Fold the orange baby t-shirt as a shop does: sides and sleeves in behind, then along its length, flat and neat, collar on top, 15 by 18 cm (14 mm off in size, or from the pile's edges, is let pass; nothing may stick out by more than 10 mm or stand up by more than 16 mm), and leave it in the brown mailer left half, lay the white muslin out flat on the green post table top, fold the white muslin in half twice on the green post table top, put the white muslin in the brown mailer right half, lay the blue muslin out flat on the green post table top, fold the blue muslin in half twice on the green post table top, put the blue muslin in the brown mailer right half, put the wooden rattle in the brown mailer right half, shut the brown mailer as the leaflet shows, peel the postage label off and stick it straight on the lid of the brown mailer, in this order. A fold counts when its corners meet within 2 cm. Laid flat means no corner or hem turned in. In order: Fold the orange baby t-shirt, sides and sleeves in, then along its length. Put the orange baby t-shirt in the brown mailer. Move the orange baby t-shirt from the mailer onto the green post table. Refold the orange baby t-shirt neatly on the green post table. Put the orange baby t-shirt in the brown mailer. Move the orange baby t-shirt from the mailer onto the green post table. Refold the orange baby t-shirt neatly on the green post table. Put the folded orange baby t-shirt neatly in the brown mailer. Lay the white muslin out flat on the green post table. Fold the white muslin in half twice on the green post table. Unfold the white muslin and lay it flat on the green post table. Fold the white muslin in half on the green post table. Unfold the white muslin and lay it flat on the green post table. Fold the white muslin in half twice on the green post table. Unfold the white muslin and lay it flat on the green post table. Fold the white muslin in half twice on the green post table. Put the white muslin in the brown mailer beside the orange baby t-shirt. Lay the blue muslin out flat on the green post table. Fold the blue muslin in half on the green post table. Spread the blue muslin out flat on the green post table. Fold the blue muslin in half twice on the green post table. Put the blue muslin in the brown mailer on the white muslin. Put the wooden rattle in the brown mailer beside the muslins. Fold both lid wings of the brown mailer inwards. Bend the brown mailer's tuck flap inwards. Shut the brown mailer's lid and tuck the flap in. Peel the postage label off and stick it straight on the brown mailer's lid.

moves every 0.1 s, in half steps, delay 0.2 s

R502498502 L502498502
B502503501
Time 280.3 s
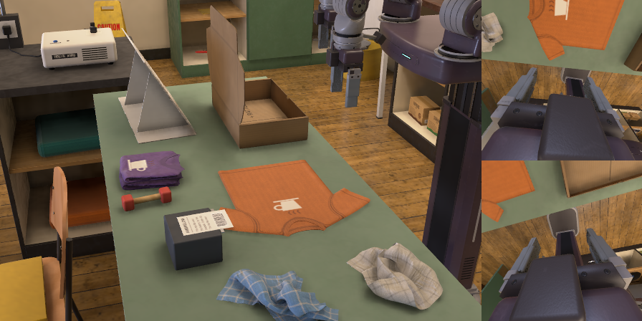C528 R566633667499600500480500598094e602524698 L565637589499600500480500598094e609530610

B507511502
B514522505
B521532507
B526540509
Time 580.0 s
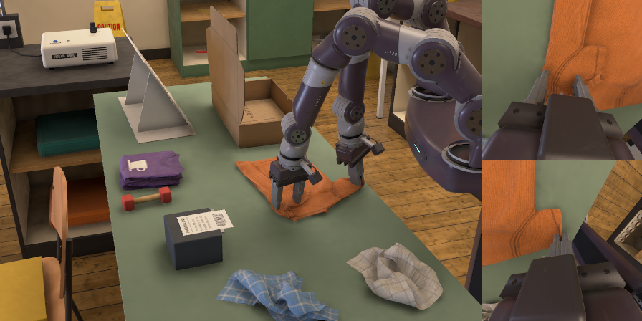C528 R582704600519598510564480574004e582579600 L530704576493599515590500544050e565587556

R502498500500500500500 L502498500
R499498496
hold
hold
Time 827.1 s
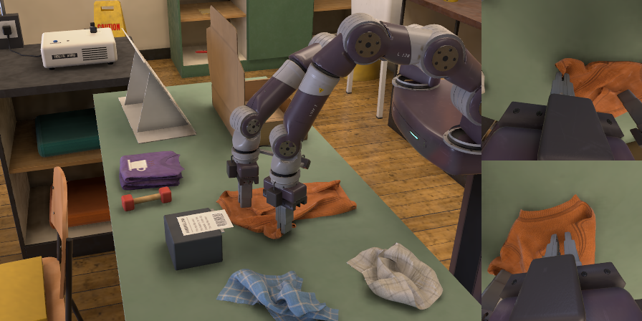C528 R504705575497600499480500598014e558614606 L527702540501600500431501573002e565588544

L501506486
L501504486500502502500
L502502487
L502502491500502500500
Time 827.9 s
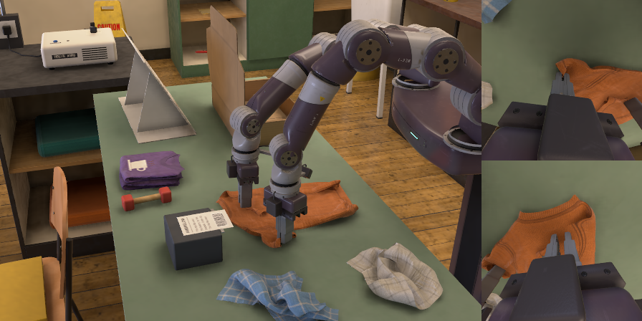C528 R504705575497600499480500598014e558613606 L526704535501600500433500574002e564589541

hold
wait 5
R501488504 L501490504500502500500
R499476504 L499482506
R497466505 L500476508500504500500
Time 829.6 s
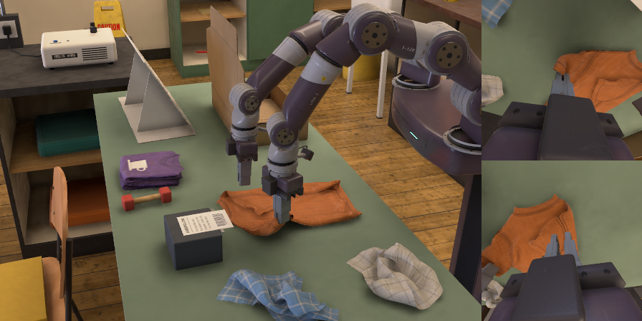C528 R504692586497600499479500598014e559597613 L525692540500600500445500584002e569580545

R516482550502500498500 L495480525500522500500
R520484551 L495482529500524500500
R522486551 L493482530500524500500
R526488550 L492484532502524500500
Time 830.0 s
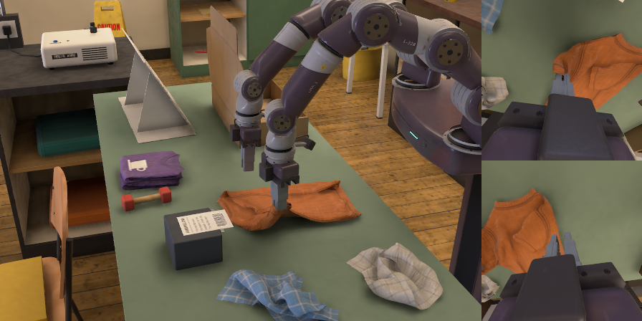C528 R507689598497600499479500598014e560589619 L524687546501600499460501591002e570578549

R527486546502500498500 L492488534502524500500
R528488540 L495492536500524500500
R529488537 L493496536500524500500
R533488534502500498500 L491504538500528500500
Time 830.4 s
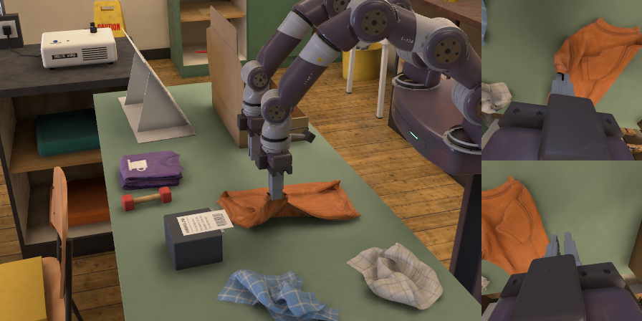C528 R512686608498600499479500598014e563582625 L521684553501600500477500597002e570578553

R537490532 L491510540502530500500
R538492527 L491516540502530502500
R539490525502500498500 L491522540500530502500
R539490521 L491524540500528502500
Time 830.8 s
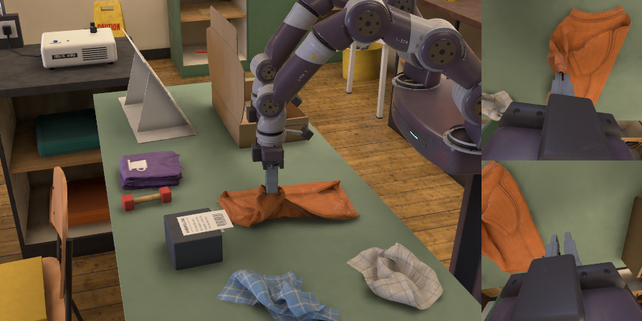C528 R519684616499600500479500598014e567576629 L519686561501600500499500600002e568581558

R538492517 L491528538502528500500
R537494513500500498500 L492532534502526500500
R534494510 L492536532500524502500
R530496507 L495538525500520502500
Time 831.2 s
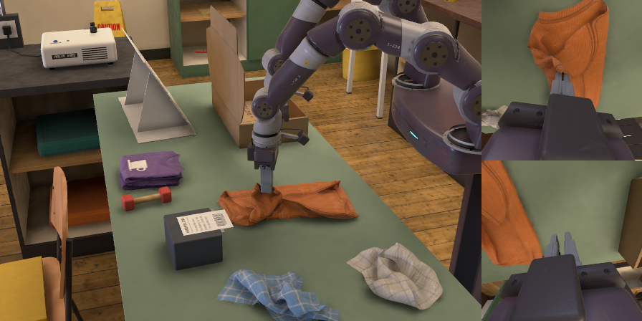C528 R527683620500600500479500598014e571571631 L517692570501600500521500598002e565588563

R525496503 L499536516500516502500
R520496500 L500530508500510502500
R514498499 L500522502500506500500
R508500499 L502510500
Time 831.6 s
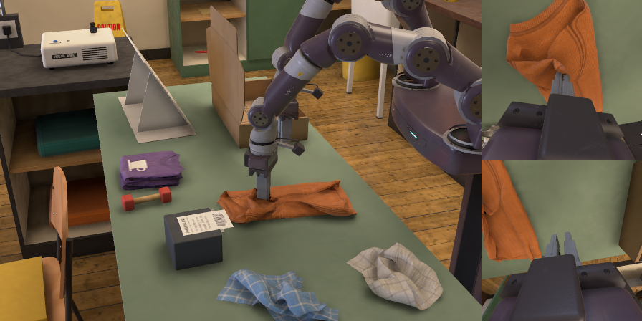C528 R533682621500600500479500598014e574569631 L515701575501600499534500594002e562595566

L502502500
hold
hold
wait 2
L502498498
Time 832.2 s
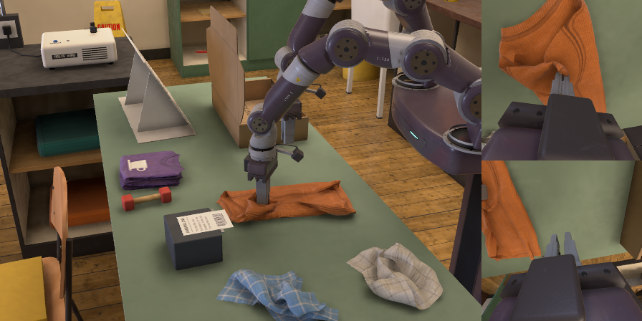C528 R534682621500600500479500598014e574569631 L515703575501600499536500593002e562596566

hold
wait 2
L507500505500500500512
L510500510500500500524
L510500512
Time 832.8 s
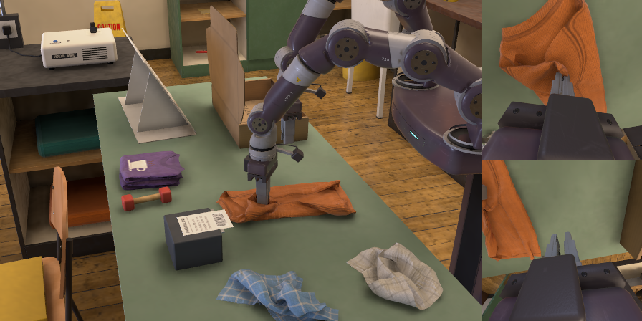C528 R534682621500600500479500598014e574569631 L516703576501600499536500593015e562596566

L508498513500500502503
L507498515
L508498519
L510498521
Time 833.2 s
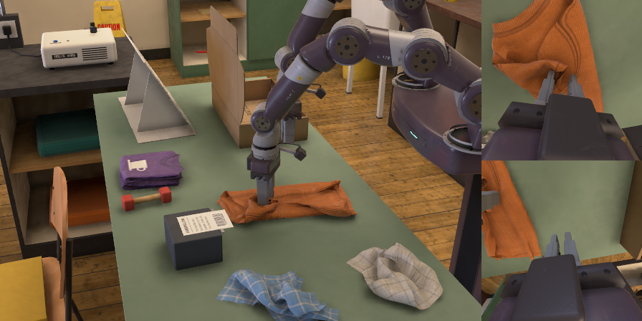C528 R534682621500600500479500598014e574569631 L517703579500600499536500593029e563595568

L510498521
L510498521
L510494519
L509484515
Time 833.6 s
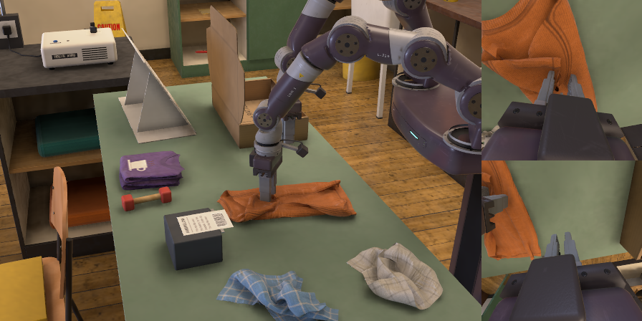C528 R534682621500600500479500598014e574569631 L519703583500600499536500593029e564595571

L506470509
L503454504
L499444496
L496460489500494498500
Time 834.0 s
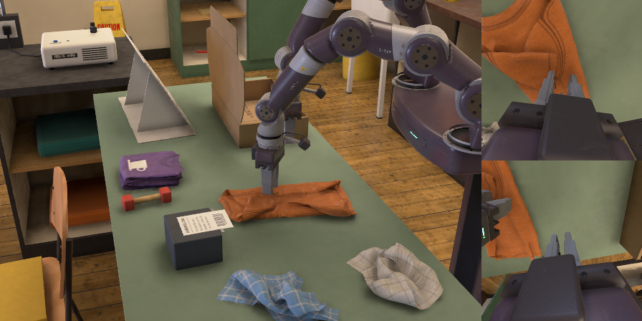C528 R534682621500600500479500598014e574569631 L520697586500600500536500593029e566590572

L492482481500488498500
R502498500 L491488471500482500500
L487484462500478500503
L485482454500474500500
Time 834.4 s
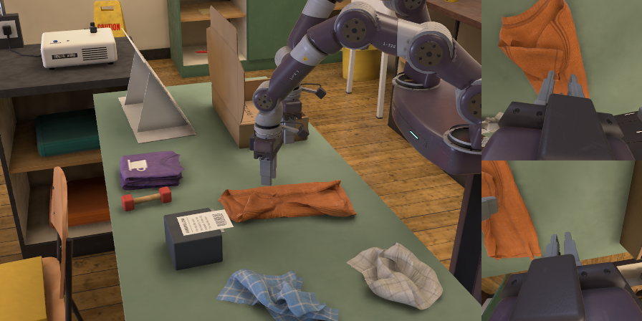C528 R534682621500600500479500598014e574569631 L518691582501600500528500596029e567586569

L484482450500470500500
L483482454500470500500
L482484461498470500500
L485488472498470500500
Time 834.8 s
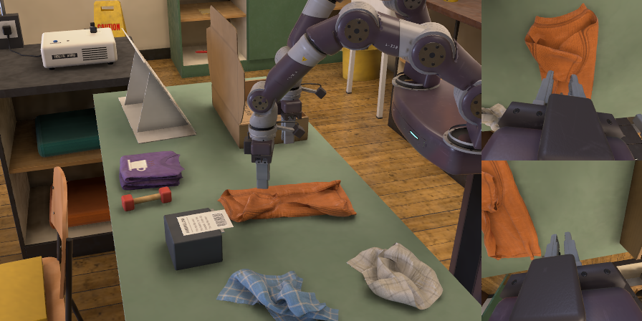C528 R534682621500600500479500598014e574569631 L514687571501600500506500600032e566585562

L485492485500470500503
L486496492500470500500
L486498499498470500500
L489498504498470500500
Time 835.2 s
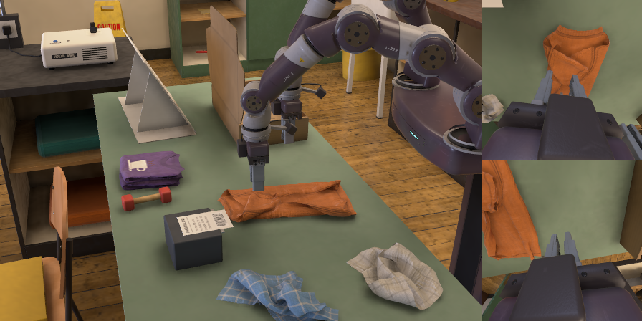C528 R534682621500600500479500598014e574569631 L510686567501600500483500598035e564587560

L489498508500472502500
L489500508500472502500
L489500508500470500500
L489498508500472500500
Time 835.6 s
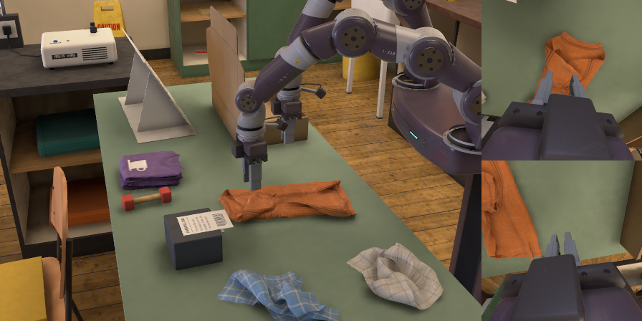C528 R534682621500600500479500598014e574569631 L507686568501600500461500592035e563589561

L491498508498476500500
L493498505498482500500
L497500505500486502500
L498498502
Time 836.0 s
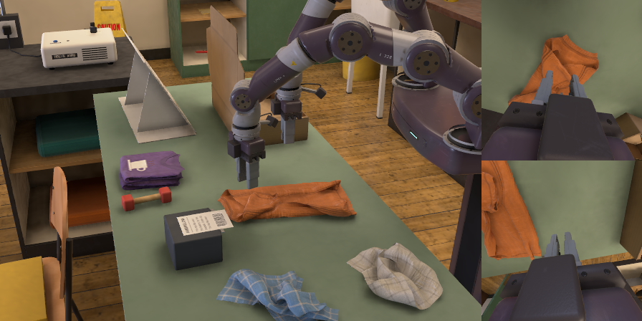C528 R534682621500600500479500598014e574569631 L505686570501600499444501583035e562592562

L500496500500498500500
L502498500
hold
hold
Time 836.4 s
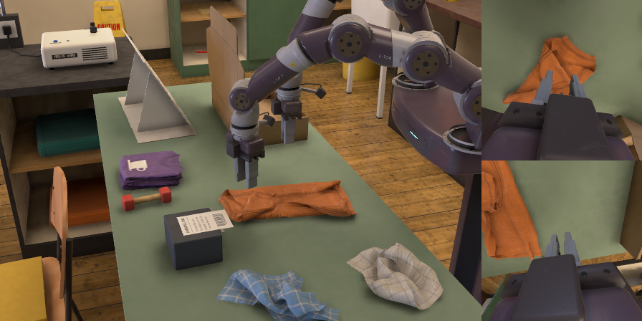C528 R534682621500600500479500598014e574569631 L504686570501600500441501581035e562592562

hold
L504506489500510502495
L504516477500522502489
L503522473500526502500
L503522473498524502495
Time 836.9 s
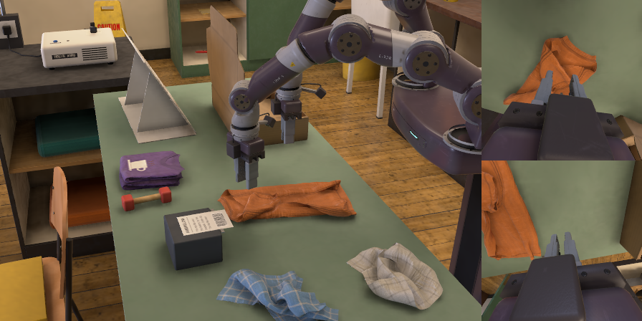C528 R534682621500600500479500598014e574569631 L505687569500600500446500584024e562592561

L503520473498524502500
L503520475498524502495
L505520475498524502500
L506522477500524502500
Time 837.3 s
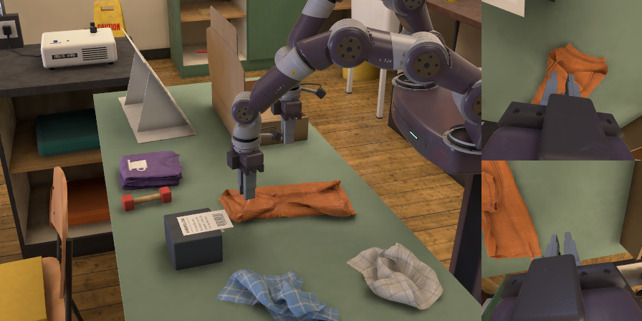C528 R534682621500600500479500598014e574569631 L505692563499600499463500593014e561594558

L503530485500514502500
L501538494
L502534500
L504526501
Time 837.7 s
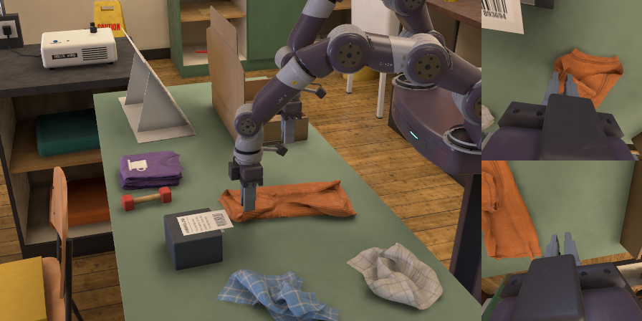C528 R534682621500600500479500598014e574569631 L505699559498600499476500597014e559598556

L502512502
L502498500
L502474500
L504456501
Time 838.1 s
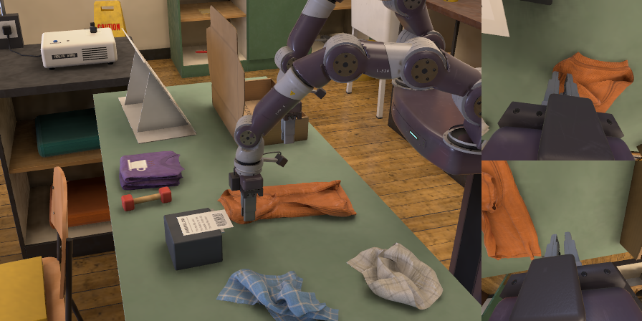C528 R534682621500600500479500598014e574569631 L505704559498600499476500597014e559601556

L516462507500502500500
L531480512
L537490513500502500500
L535496514500502500500
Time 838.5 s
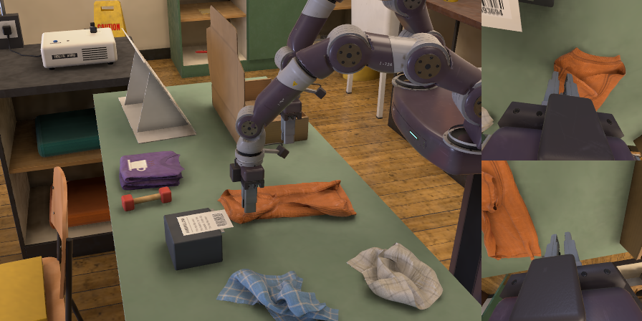C528 R534682621500600500479500598014e574569631 L507697560497600499476500597014e562593557

L522514508
L509534502
L502536500
L502526500
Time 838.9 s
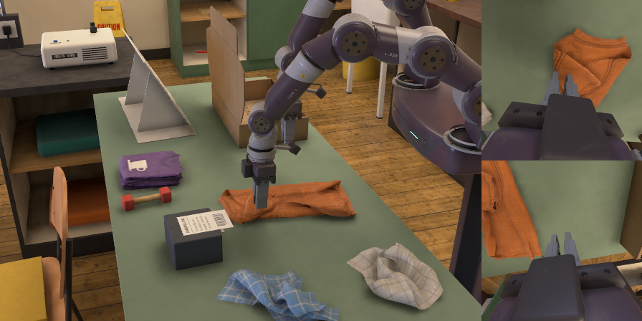C528 R534682621500600500479500598014e574569631 L513699562497600499477500597014e562593558

L502512500
L504498501
L502474500
L504456499
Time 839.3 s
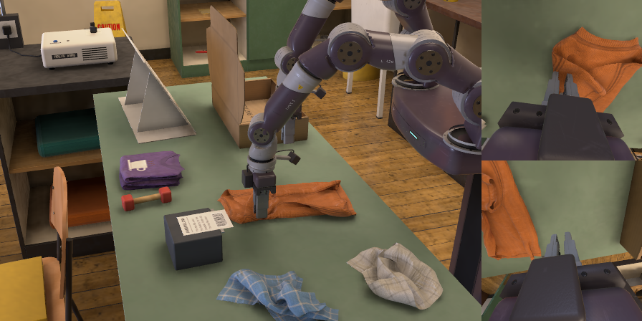C528 R534682621500600500479500598014e574569631 L513704562497600499477500597014e561595558

L517464503500502498500
L532482508
L538490507500502498500
L536492505502502498500
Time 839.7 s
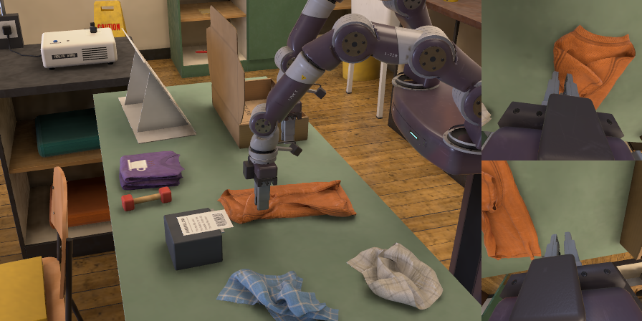C528 R534682621500600500479500598014e574569631 L515697562498600499478501598014e564588558

L523494504
hold
hold
hold
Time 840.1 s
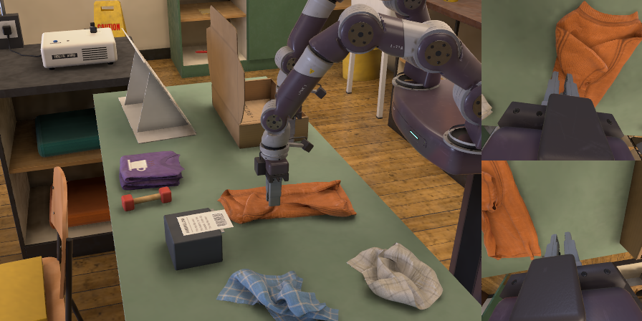C528 R534682621500600500479500598014e574569631 L521696563499600500479500598014e566585559

hold
L502518500
L502538500
L502538500
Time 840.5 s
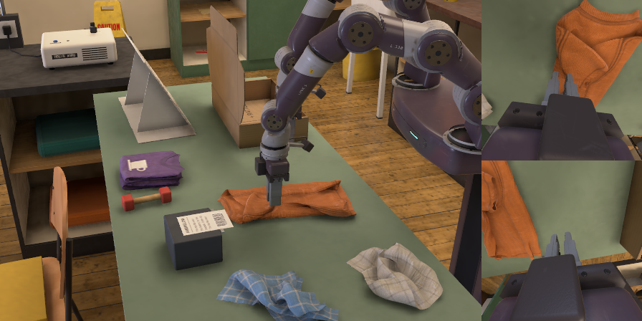C528 R534682621500600500479500598014e574569631 L521696563499600500479500598014e566587559

L500526500
L502512500
L502496500500500500497
L502474500500500500509
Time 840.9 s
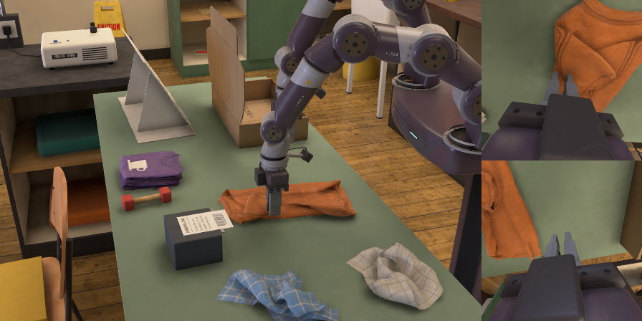C528 R534682621500600500479500598014e574569631 L521704563499600500479500598014e564592559

L504456501
L519464503
L533482504500500498500
L540490507
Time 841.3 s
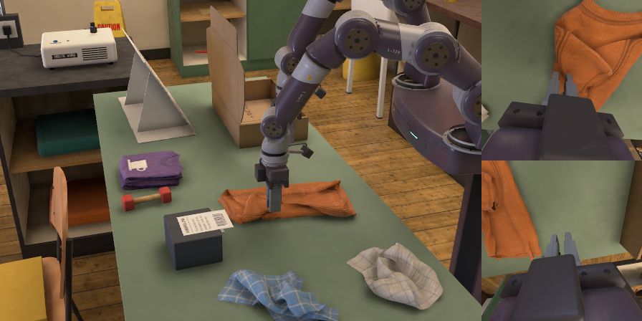C528 R534682621500600500479500598014e574569631 L522698564499600500479500598013e566586559

L540494507
L525514503502500498500
L510534500
L502536500
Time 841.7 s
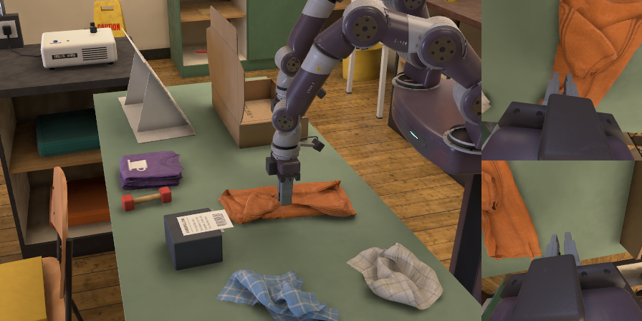C528 R534682621500600500479500598014e574569631 L530697565500600500479500598013e569583560

L502526500
L504512499
L502498500
L502474500
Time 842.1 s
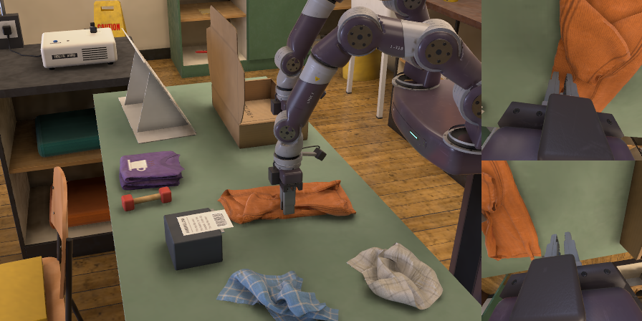C528 R534682621500600500479500598014e574569631 L530704565501600500479500598013e566588560

L502454500500500500503
L511460494
L522472488500500500503
L535474479
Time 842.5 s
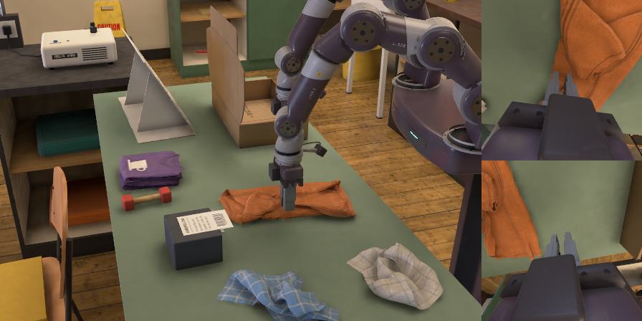C528 R534682621500600500479500598014e574569631 L531698564500600500479500598016e569582559

L544468475500500500506
L552466476
L559466481500500498505
L565470490499500496500
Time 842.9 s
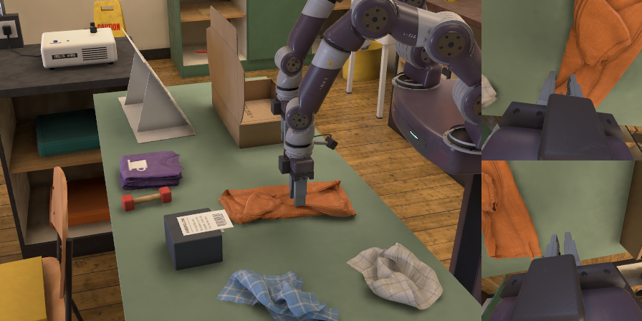C528 R534682621500600500479500598014e574569631 L539692560500600500479500598026e576574556

L568474495499500496505
Re502500500 L567478500499500496500e526466499
L561480501501500496500
L549484501501500496500
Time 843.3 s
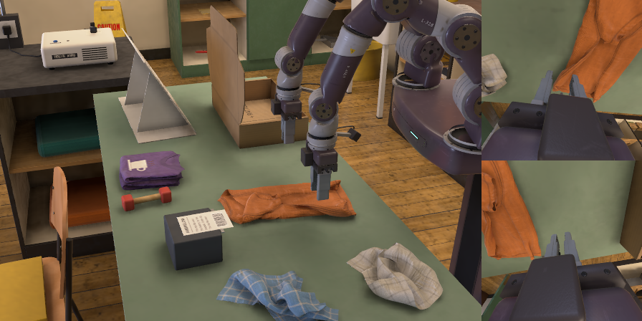C528 R534682621500600500479500598014e574569631 L553686558501600500479500598036e583565555

L537488501
L521494502
L508498500500500498503
hold
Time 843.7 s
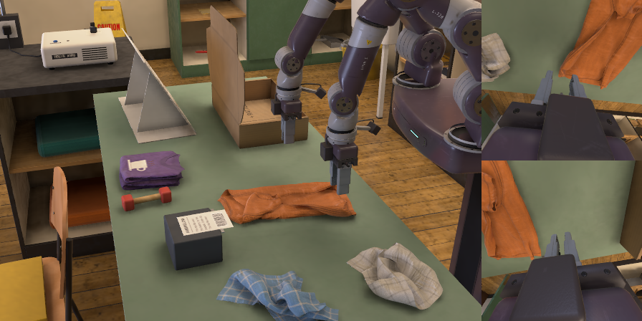C528 R534682621500600500479500598014e574569631 L562683558503600501479500598036e588562555

hold
hold
hold
L505504503500502500500
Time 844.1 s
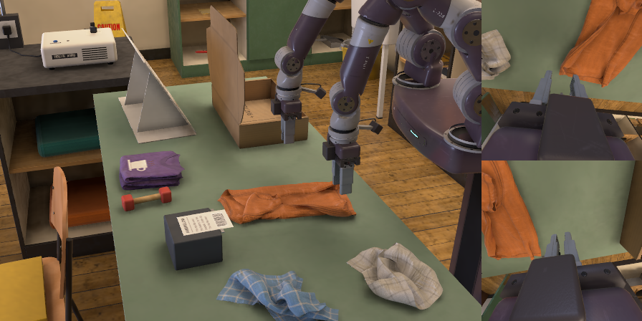C528 R534682621500600500479500598014e574569631 L562683558504600501479500598039e587562555

L509510504500502500504
L511516506502502500500
L513520506502502500506
L516524507502504502500
L516528509502504502504
